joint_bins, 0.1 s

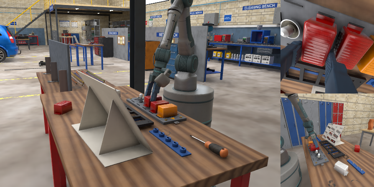R joints -24 11 142 -22 16 49, 381 128 933, 23 -1 -97, 6 100 0, 54. Torso joints 173. Base. Camera 1096 1183 1301, -50 -83 -25, -86 51 1

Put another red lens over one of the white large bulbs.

128 129 128 125 126 131 133 128 128 128 128
